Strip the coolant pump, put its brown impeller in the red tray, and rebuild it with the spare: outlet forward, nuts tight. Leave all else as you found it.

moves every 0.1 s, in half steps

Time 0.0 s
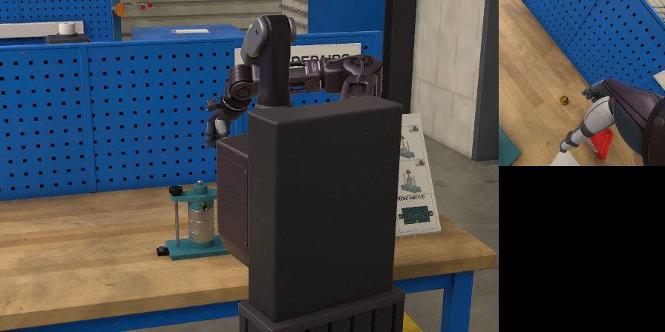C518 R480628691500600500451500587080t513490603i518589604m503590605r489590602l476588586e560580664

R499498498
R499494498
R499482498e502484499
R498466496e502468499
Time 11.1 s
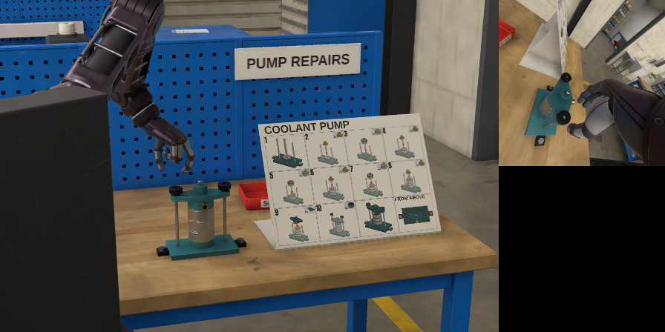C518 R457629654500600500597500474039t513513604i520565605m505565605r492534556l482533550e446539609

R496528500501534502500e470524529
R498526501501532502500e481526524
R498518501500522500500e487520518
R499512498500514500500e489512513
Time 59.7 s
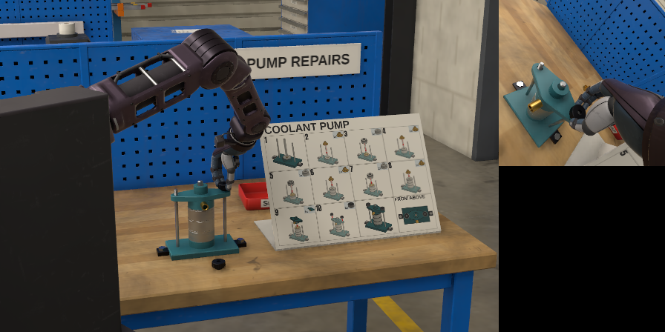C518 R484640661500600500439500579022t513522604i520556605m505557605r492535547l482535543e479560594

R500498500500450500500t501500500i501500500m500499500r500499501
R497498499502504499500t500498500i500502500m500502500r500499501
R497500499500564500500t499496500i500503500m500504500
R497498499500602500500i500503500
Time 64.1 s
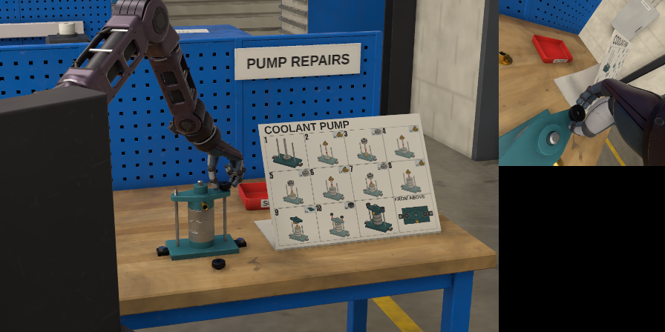C518 R485640662500600500584499555032t513517604i520561605m505561605r492534554l482532548e446543612

R499500498500582500500t499504500i500496500m500495500
R500502496499602503500t500504500i500496500m500495500
R498500496499614503500t500502500i500501500m500500499
R496500497499614503500t501510498i500498499m500497498r500500499l500500499
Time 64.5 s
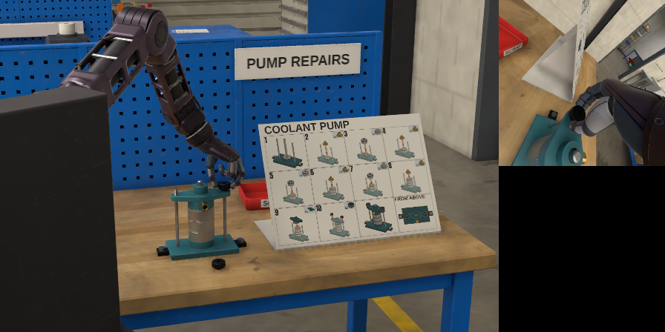C518 R485640662500600500599500489027t512518604i520558605m505557605r491534555l482533550e447550616

R496500497498578501500t502518495i499494498m500493497r500500497l501500498e504552520
R498500496500534500500t502520494i499491497m500490496
Rt502516495i499492498m500491497l501500498
Rt502512497i499493499m500491498r500500498l501500498
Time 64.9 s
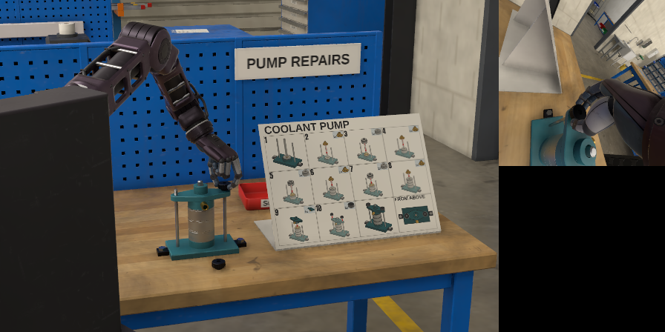C518 R484640662500600500590500456022t512522604i520557604m505557604r491534553l482533548e447556618

R499498498500500500500r500500498
R499498498m499492498r500500498l500500498
Rr500500498l500500498
R499498498500484500500
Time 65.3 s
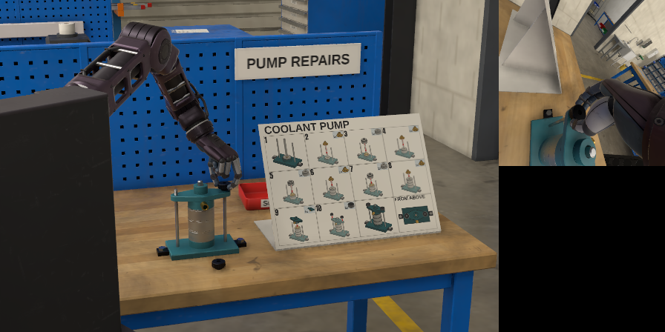C518 R484640662500600500590500456023t512521604i520557605m505557605r492533551l482533545e448556618

R499498498502440499500r500501498l500501498
R500498500502402499500
R500498500502386499500t501515496r500501498e490446476
R500498500500392500500t501517495i499493498m501492497l500501499
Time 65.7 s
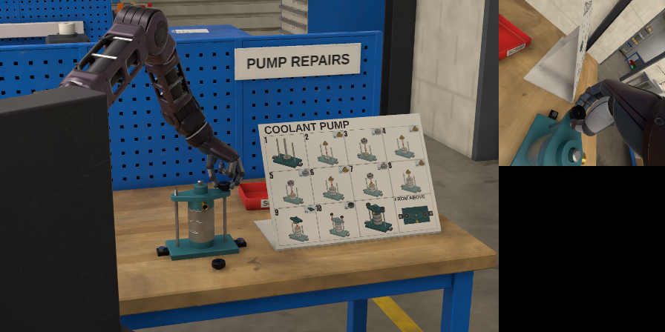C518 R485640662500600501599499513023t513520604i520556605m504556605r492534548l482534544e446547614

R499498498500410500500t501520494i499492498m501492497r500501499
R499498498500426500500t501521493m500491496e521484480
R499498498498432501500r500501499
R499498498500422500500t500519495m500492497r500501499
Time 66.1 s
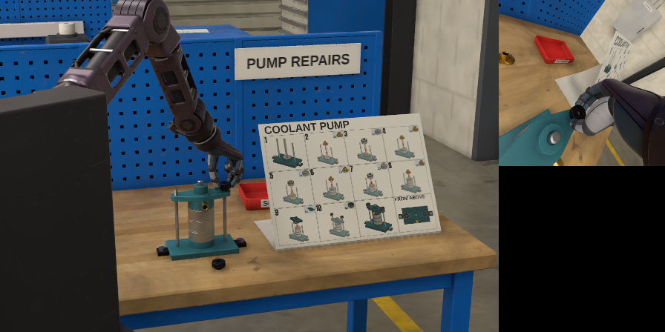C518 R484640662500600500579500561022t513521604i520556605m505556605r492535548l482535543e451542609

R499498498502408499500t499514496i499494498m501493497
R499498498502396499500t499517495i499492497m501492497
R500498500502388499500t499518495
R500498500500386500500t500519494i499491497m500491496
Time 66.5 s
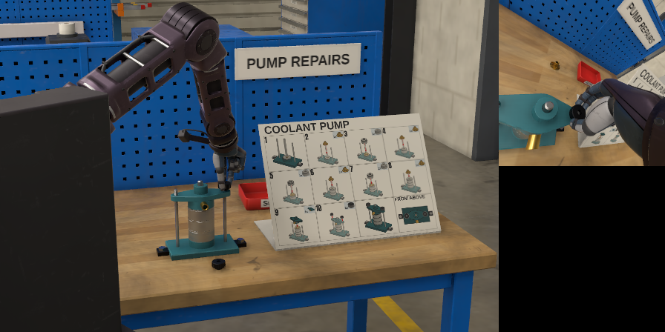C518 R484640662500600500513500599022t513521604i520556605m505556605r492536547l482535543e473547594

R500498500500384500500t500520494
R500498500502386499500
R499498498502394499500t500519494
R499498498502418499500t500509498i499496499m500495499
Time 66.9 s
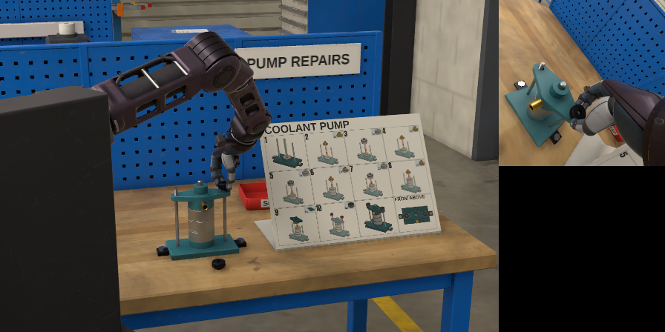C518 R484640661499600500437500578022t512522604i520556605m505557605r492536547l482535543e481561593

R498498501500454500500t500499500i499500500m500499500
R498498501500510500500t500497500i500502500m500502500
R498498501500568500500t500496500i500503500m500503500
R499498498500606500500t500498500
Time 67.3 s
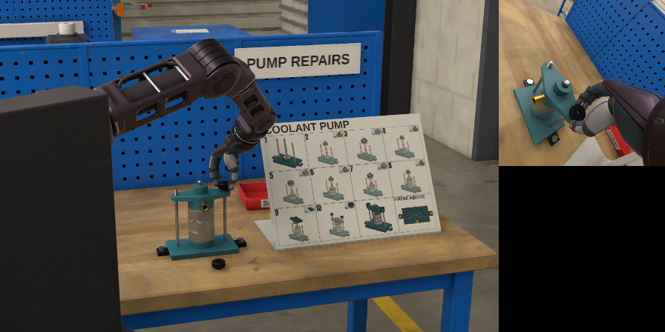C518 R484640662499600500438500579028t512518604i520559605m505559605r492536547l482535543e480561593

R496496497500618500500i500501500
R497496499499618498500t500499500m500501500r500498502l500498502
R498498501499616498500m500501500l501498502
R498500501500610500500i500501500r500499505l500499504
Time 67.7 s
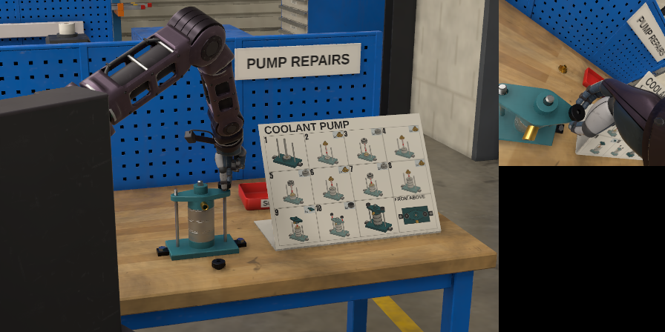C518 R485640662499600500518500598030t512517604i520560605m505561605r492534548l482533544e472547595

R497500499500600500500m500501500
R497498499499590498500r500500503l500500502
R496500497499570498500r500500502l500500501
R495500498499550498500r500500502l500500501
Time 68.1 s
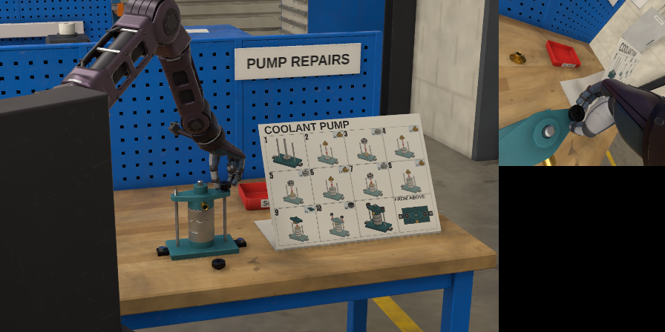C518 R485640661500600500573500568031t512517604i520561605m505561605r492534552l482533547e451542609

R497500499502542499500l500500501e414516548
R498498501502540499500r500500502l501500501e448516530
R499500498500540500500l501500502
R501500497500556500500t500504500i500496500m500495500
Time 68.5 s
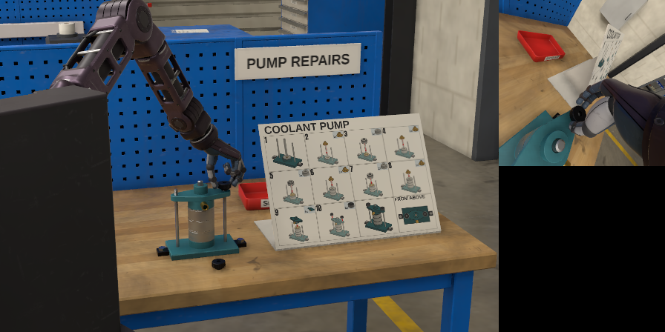C518 R484640662500600500590500543032t512517604i520561605m505562605r492534555l482533549e440544615

R501500497500586500500
R498500496501608502500t500499500m500495500
R496500497501616502500t501502500i499501500m500500499
R496500497498566501500t502510499i499498500m500497499r500500499l500500499
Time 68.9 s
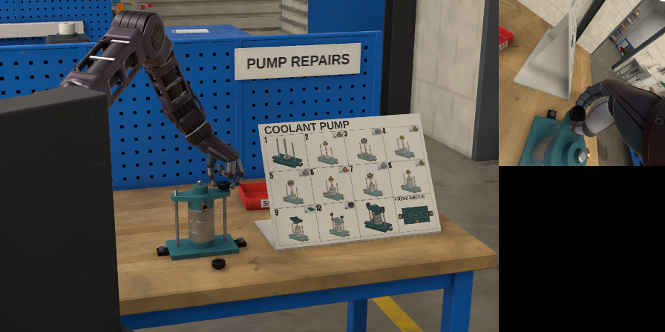C518 R485640662500600501599500486027t512518604i520557605m505557605r492534555l482533550e445552617

R496500497498478501500t502518496i499494499m499493497r500500497l500500498
R499496498502410499500t502518495i499492498m499492497
R501496497502386499500t501514496i499495499l500500498e483450480
R501496497500398500500t500516495i499494498m500492497r500500498l501500498
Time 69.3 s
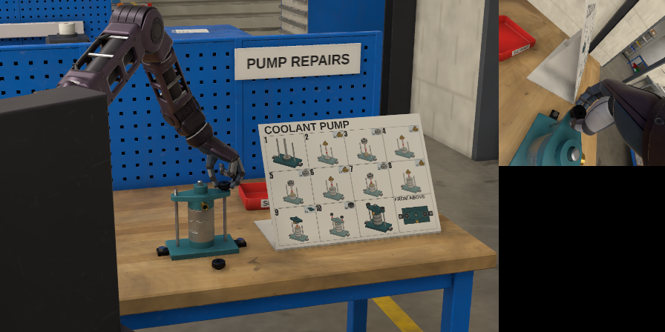C518 R484640662500600501598500517023t514521604i520556605m504557604r492534552l482533547e444546615

R499496498499426498500t499518494i499493498m501492497r500500498
R501496497500444500500t499519494i499492498r500500498l500500498e494492497
R501496497500452500500r500500498l500500498
R501496497500454500500t499519494m500491497r500500498
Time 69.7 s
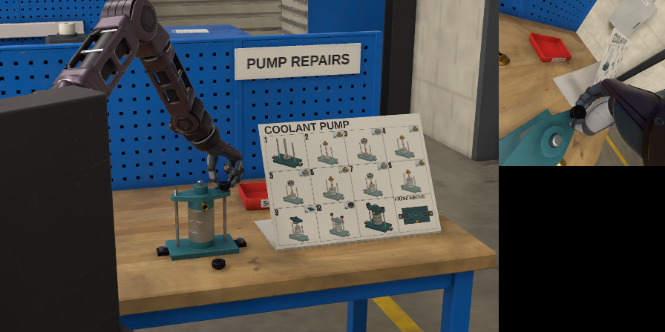C518 R484640662500600499580500559022t514521604i519556605m505557604r492534550l482533545e444543613

R503496496503442501500
R501496497502422499500t498519494r500501498l500501499
R501496497502406499500
R502496499502394499500
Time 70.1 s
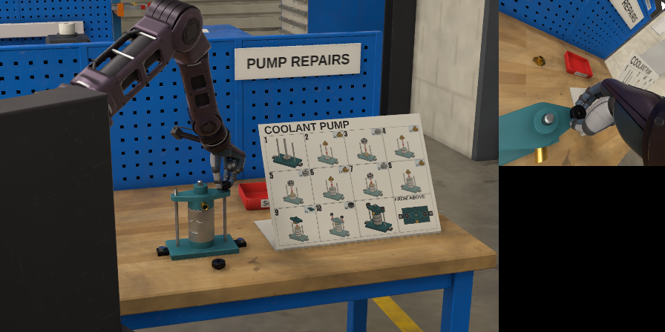C518 R484640662500600500540500592022t513521604i520556605m505557605r492535548l482534544e466544599

R502496499500386500500
R502496499501384497500r499501499l500501499
R502498499501384497500
R500498500502392499500
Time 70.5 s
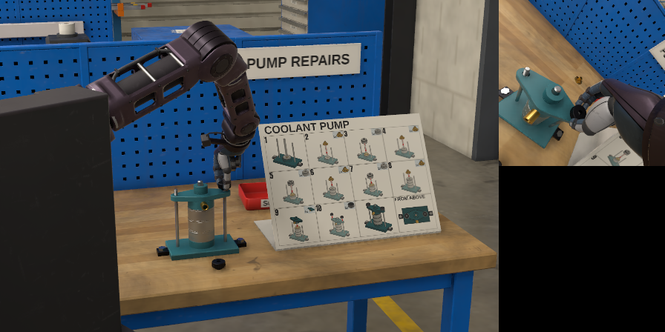C518 R484640661500600500460500592022t513521604i520556605m505557605r491535547l482535543e480556591

R500496500500406500500t499512497i500495499m500494498
R500496500500438500500t500503500i500499500m500499500
R500496500500484500500t500498500i500501500m500501500
R500498500500546500500t500496500i499503500m500504500
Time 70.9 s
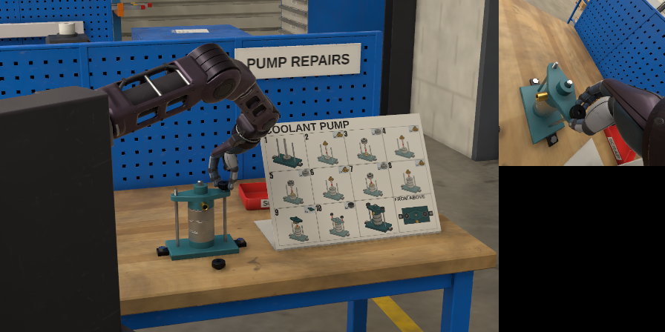C518 R484640662500600500425500566025t514520605i520557605m505558605r491535547l482535543e481564594

R500498500500592500500i499503500
R499496498500614500500m500502500
R496496497500616500500i500501500r500500501l500500501
R496498500500618500500
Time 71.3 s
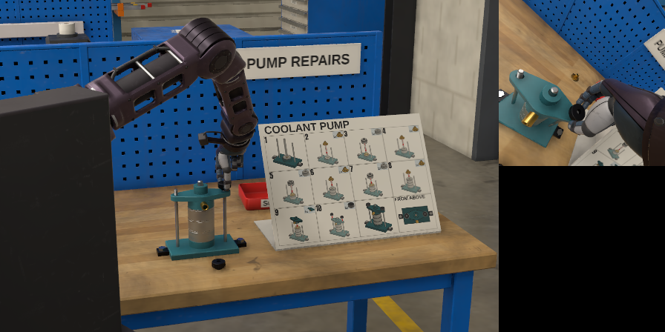C518 R485640661499600500488500599031t514517604i519560605m505561605r491535547l482535543e477551591

R498500501499614498500t499500500r500499503l500499503
R498500501499606498500i500501500m500501500r500499503
R497498499499598498500l501498504
R496500497500580500500r500498503l500500503e394492570
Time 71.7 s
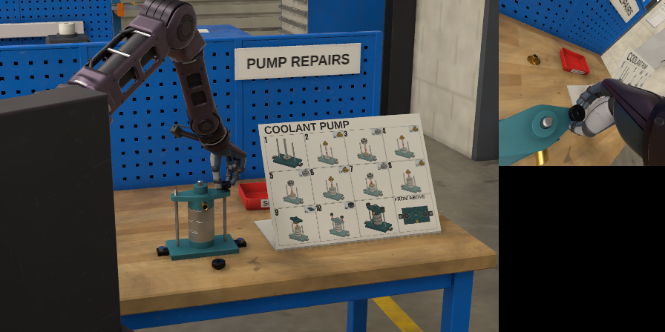C518 R485640662499600500561501579031t513517604i519561605m505561605r491534550l482534546e457542605

R496500497500560500500r500498503
R499500498502550499500l500500501e409514550
R498498501501546497500r500500502l500500501e446516531
R498500501500546500500t500503500i500497500m500497500r500501502l501499502
